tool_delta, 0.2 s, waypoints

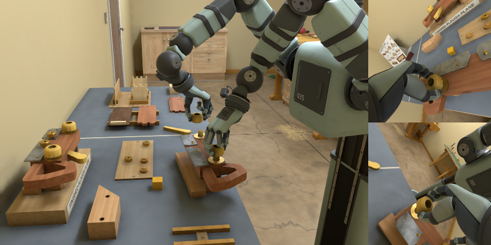R 41 347 917, -1 100 1, 92 0 40, 32, tips 13 17 104, 20 63 105, 5 61 105, -9 36 47. L 89 376 751, 0 100 0, 76 0 65, 32, tips 13 -17 104, 20 -62 105, 6 -61 105, -9 -35 49. Base. Camera 1357, 0 37 93, 100 0 0

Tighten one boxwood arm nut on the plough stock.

R490508509500500487486t502517496i499490498m500493498r500500501 L500500500500500500485t502482496i499509498m500508498r500499498 B500500500
